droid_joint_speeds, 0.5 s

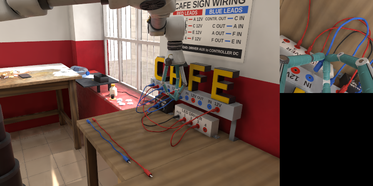R joints 100 34 -112 90 95 -72 -37, 664 -181 140, 6 0 -100, -1 100 0, 0, tips 0 -10 198, 2 2 199, -6 4 197. Torso joints 393. Base. Camera 53 -809 433, 54 78 -30, 82 -57 0

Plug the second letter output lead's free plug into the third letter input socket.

[-0.05, -0.07, 0.02, -0.16, 0.01, 0.00, -0.11, 0.98, 0.000, 0.000, 0.000, 0.000, 0.000, 0.000, 0.000, 0.000, 0.000, 0.000, 0.000, 0.000, 0.000]
